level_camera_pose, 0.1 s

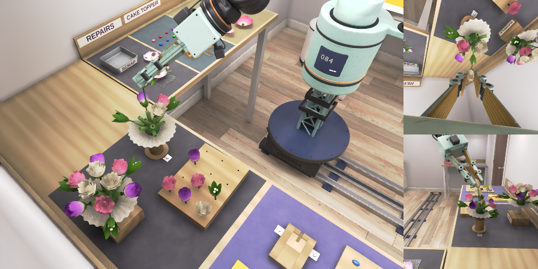R -160 500 620, -76 64 -6, -18 -30 -94, 23. Camera 778, -1 77 64, 100 1 0
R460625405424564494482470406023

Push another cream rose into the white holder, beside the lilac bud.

R460631404425566495481471406017
